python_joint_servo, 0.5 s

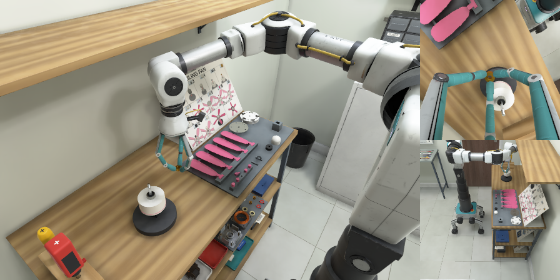R joints 95 15 -103 80 -83 80 127, 533 52 972, 0 0 -100, -44 90 0, 14, tips 0 -14 199, 12 7 199, -11 6 199. Torso joints 413. Base. Camera 95 470 1544, 47 -63 -61, -80 -60 0
arm.servo_j([1.665, 0.268, -1.795, 1.390, -1.455, 1.390, 2.217])
arm.gripper.move(0.014)
arm.move_thumb(0.000, -0.014, 0.199)
arm.move_index(0.012, 0.007, 0.199)
arm.move_middle(-0.011, 0.006, 0.199)
torso.move(0.413)
base.move(0.000, 0.000, 0.000)

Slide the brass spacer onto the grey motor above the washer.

arm.servo_j([1.645, -0.004, -1.764, 1.052, -1.423, 1.428, 2.155])
arm.gripper.move(0.000)
arm.move_thumb(0.000, -0.004, 0.196)
arm.move_index(0.000, -0.001, 0.194)
arm.move_middle(0.001, -0.002, 0.194)
